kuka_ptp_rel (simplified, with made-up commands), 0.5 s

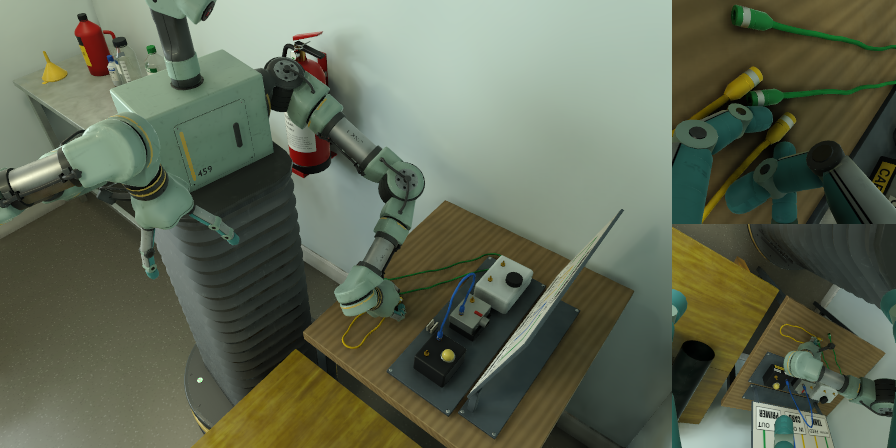R joints 124 51 -92 118 -83 113 111, 337 -187 1278, -15 22 -96, -20 95 25, 142, tips 0 -82 147, 71 41 147, -71 41 147. L joints 61 21 -102 84 111 -140 46, 422 247 819, -11 67 -73, -12 72 68, 29, tips 0 -29 102, 17 -9 147, -17 -9 147. Torso joints 469. Base. Camera 1003 -361 1890, -58 43 -69, 63 78 -4

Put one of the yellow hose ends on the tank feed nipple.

R: PTP_REL {A1 0.08, A2 0.07, A3 0.12, A4 0.25, A5 0.10, A6 -0.05, A7 0.24}
L: PTP_REL {A1 0.07, A2 0.09, A3 -0.14, A4 0.31, A5 0.08, A6 0.01, A7 0.26}
L: GRIP(19.7)
L: SET_index({index_x -17.5, index_y 9.3, index_z -10.5})
L: SET_middle({middle_x 25.0, middle_y 15.1, middle_z -18.6})
